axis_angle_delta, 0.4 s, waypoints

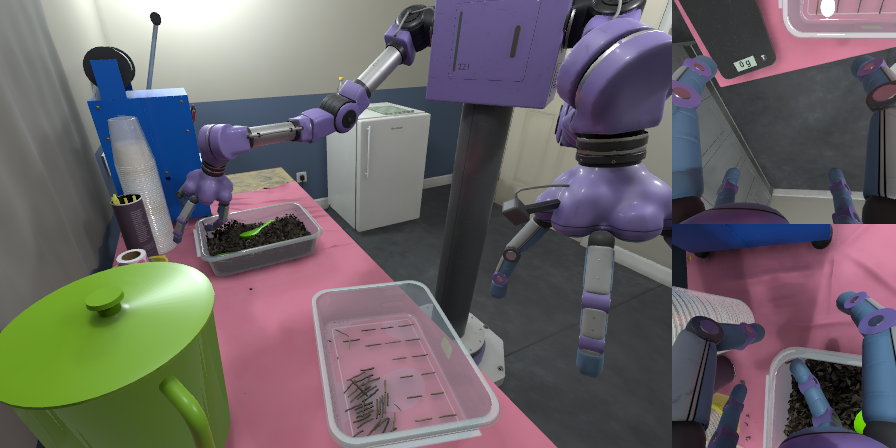R 731 -568 821, 12 -41 -90, -25 87 -43, 50, tips 0 -45 179, 94 0 183, 0 24 179, -93 0 183. L 763 347 984, 5 20 -98, 1 -98 -20, 195, tips 0 110 179, 110 0 179, 0 -110 179, -110 0 179. Camera 1220 286 1276, -71 -53 -46, -59 81 -1

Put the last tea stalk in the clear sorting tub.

right position: 0.0 0.0 0.1; rotation: -0.99 0.10 0.00 0.5; gripper: 4.8; thumb: 0.0 0.0 0.0; index: -0.8 0.0 0.2; middle: 0.0 -0.1 -0.1; ring: 0.8 0.0 0.2
left position: 0.0 0.0 0.0
